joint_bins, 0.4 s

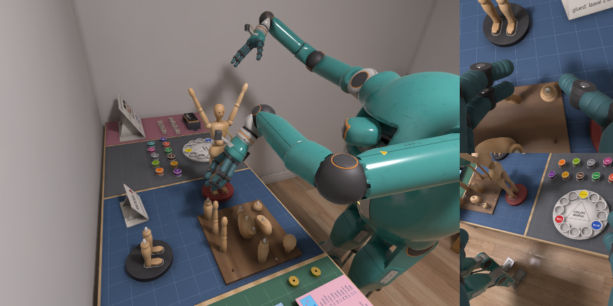R joints 42 91 5 67 123 -99 60, 442 -501 419, 43 61 -67, 61 -74 -28, 126, tips 0 -75 146, 12 74 147, -12 74 147. L joints 84 27 -67 89 -144 99 -10, 591 50 169, 63 26 -73, 21 -96 -17, 42, tips 0 30 145, 12 -29 146, -12 -29 147. Torso joints 481. Base. Camera 580 623 584, -6 -87 -49, -100 5 4

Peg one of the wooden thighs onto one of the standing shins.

127 128 128 128 128 128 128 255 128 128 128 128 128 128 128 128 128 135 120 94 116 137 112 159 85 128 128 128 128 128 128 128 128 128 128 128 128 128
